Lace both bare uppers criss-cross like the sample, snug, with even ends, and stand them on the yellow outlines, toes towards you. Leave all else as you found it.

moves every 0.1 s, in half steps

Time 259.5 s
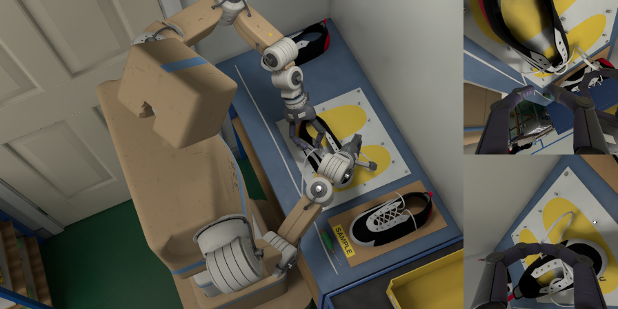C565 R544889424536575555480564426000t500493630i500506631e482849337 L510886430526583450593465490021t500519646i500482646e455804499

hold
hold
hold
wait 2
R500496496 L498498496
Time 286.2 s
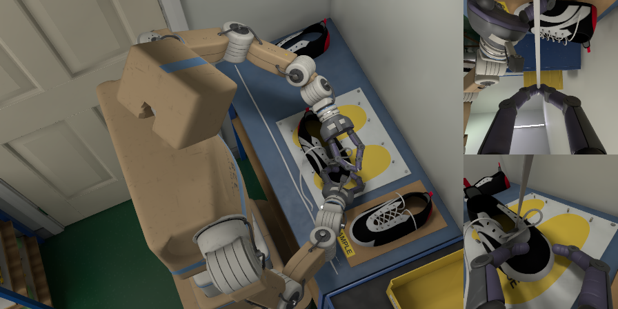C565 R535905416527546585592513464034t500474630i500525631e484852314 L540862401543530415589500545000t500503647i500492648e458824481

L518446459
L518448462
L516450465
L511462471
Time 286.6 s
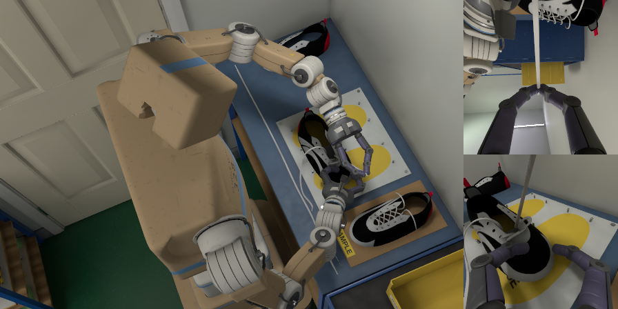C565 R535905416527546585592513464034t500474630i500525631e484852314 L544852393543530415589500545000t500503647i500492648e463821479

L508470479
L503484488
L499492497
hold
hold
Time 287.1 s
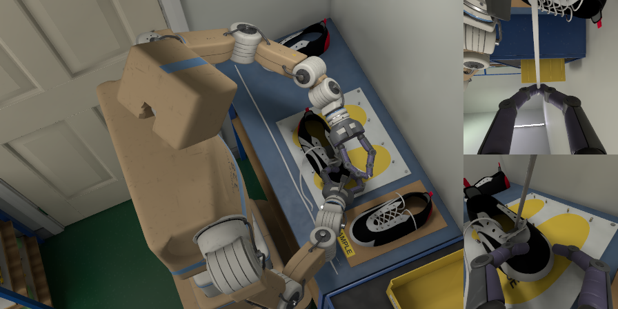C565 R535905416527546585592513464034t500474630i500525631e484852314 L545849391543530415589500545000t500503647i500492648e465819477

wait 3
L499494497
L500492496
L500490493
L500490493
